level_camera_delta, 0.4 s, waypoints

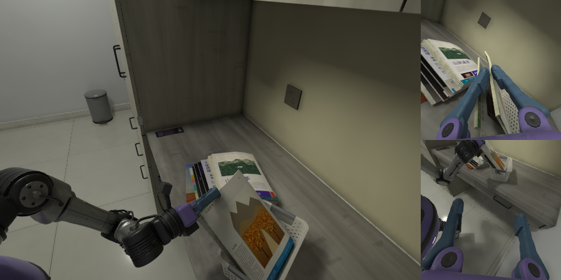R -202 429 -85, 45 44 78, 82 14 -56, 100. L 7 461 427, 73 1 69, 46 -75 -47, 4. Camera 656, 0 56 83, 100 0 0

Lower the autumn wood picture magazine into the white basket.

R500500500500500500500 L497502502499500499515
